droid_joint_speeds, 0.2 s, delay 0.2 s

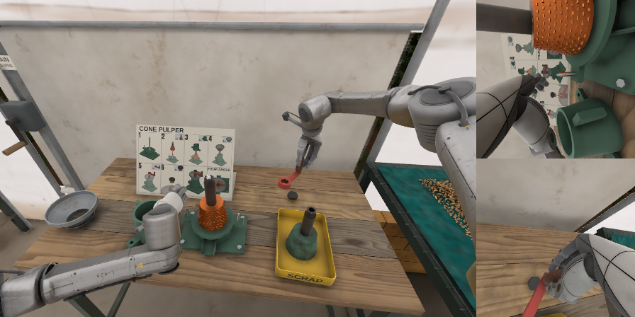R joints 90 53 -110 53 -76 63 -114, 758 -351 1041, -23 27 -93, 60 -71 -36, 19, tips 16 33 134, 25 68 136, 6 68 135, -11 63 132. L joints 45 40 -72 114 -5 -88 30, 646 169 982, 44 63 -64, -82 57 0, 104, tips 6 38 115, 25 -141 114, 6 -141 114, -12 -141 111. Torso joints 823. Base. Head -9 36. Camera 144 -15 1537, 80 -12 -58, -15 -99 0

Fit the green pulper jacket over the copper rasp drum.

[0.00, 0.00, 0.00, 0.00, 0.00, 0.00, 0.00, 0.96, 0.000, 0.000, 0.000, 0.000, 0.000, 0.000, 0.000, 0.000, 0.000, 0.000, 0.000, 0.000, -0.08, 0.08, 0.01, -0.23, -0.06, 0.32, 0.05, 0.00, 0.001, -0.023, 0.013, 0.000, 0.017, 0.015, 0.000, 0.018, 0.015, 0.000, 0.010, 0.006, 0.000, 0.000, 0.000, 0.00, 0.00, 0.00]
